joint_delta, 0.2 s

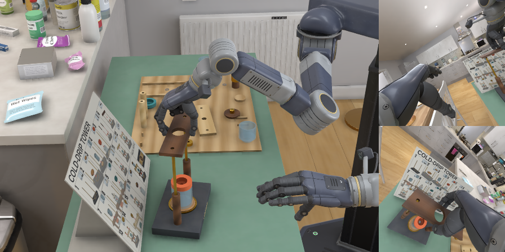R joints -16 84 49 72 -83 -91 18, 563 -406 280, -1 0 -100, 33 -94 0, 54, tips 16 12 125, 24 81 126, 6 81 125, -10 43 57, -22 42 51. L joints 6 73 -39 43 102 -48 -51, 712 -66 289, 26 -68 -69, -43 56 -71, 96, tips 15 12 123, 21 -106 124, 4 -106 125, -13 -107 122, -28 -104 102. Torso joints 517. Base. Camera 1501 203 1013, -72 -44 -54, -50 86 -3

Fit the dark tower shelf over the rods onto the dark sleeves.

R500501500500499499500485t500508499i500496500m501495499l500500500 B500500500
